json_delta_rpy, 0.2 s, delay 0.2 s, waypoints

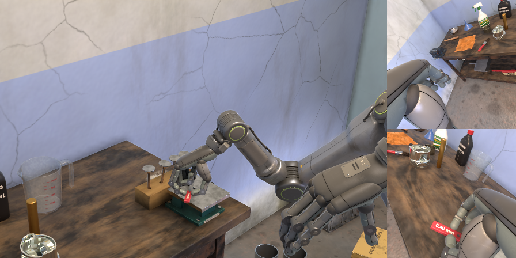R 652 -266 108, 2 28 -96, 99 -16 -2, 4, tips 21 40 128, 22 69 130, 8 53 77, -12 50 69, -26 48 62. L 442 407 489, 0 0 -100, -100 0 0, 114, tips 18 13 147, 25 -124 148, 5 -124 149, -15 -125 145, -33 -123 122. Camera 696 1147 1057, -3 -89 -46, -100 2 4

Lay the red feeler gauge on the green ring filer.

{"right": {"position": {"x": -47.2, "y": -42.2, "z": -19.3}, "rotation": {"roll": -3.5, "pitch": -0.2, "yaw": 15.0}, "grip": 0.01, "thumb": {"thumb_x": 0.5, "thumb_y": 3.7, "thumb_z": -1.3}, "index": {"index_x": 0.0, "index_y": -2.6, "index_z": -1.5}, "middle": {"middle_x": 0.0, "middle_y": 0.0, "middle_z": -0.1}, "ring": {"ring_x": -0.1, "ring_y": 0.2, "ring_z": -0.1}, "little": {"little_x": 0.3, "little_y": 0.0, "little_z": -0.1}}, "left": {"position": {"x": 0.0, "y": -0.2, "z": 0.1}, "rotation": {"roll": 0.1, "pitch": -0.1, "yaw": 0.0}}}
